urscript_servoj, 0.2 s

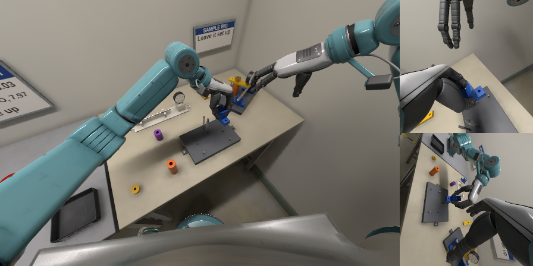R joints 58 58 -19 122 87 -89 -26, 459 -260 1063, 29 -11 -95, 34 94 0, 96, tips 15 -12 123, 21 106 124, 4 106 125. L joints 71 0 -53 84 63 -81 9, 474 -119 966, -22 -11 -97, -46 89 1, 19, tips 15 -28 124, 21 -62 125, 4 -63 125. Torso joints 266. Base. Head -6 55. Camera 157 -8 1309, 57 -6 -82, -10 -99 0
servoj([1.0196, 1.0075, -0.3249, 2.1373, 1.5205, -1.5617, -0.4467]) # right
rq_move(0) # right
set_thumb([0.015, -0.012, 0.123]) # right
set_index([0.021, 0.106, 0.124]) # right
set_middle([0.004, 0.106, 0.125]) # right
servoj([1.2318, 0.0063, -0.9208, 1.4727, 1.0996, -1.4115, 0.1505]) # left
rq_move(205) # left
set_thumb([0.015, -0.028, 0.124]) # left
set_index([0.021, -0.062, 0.125]) # left
set_middle([0.004, -0.063, 0.125]) # left
set_torso([0.266])
set_base([0.000, 0.000, 0.0000])
set_head([-0.1048, 0.9554])

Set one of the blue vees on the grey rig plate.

servoj([1.0186, 1.0073, -0.3244, 2.1377, 1.5209, -1.5607, -0.4467]) # right
servoj([1.2402, -0.0401, -1.0469, 1.3314, 1.1466, -1.2642, 0.0499]) # left
rq_move(245) # left
set_thumb([0.016, -0.045, 0.119]) # left
set_index([0.021, -0.050, 0.121]) # left
set_middle([0.004, -0.056, 0.123]) # left
set_base([0.000, 0.000, 0.0002])
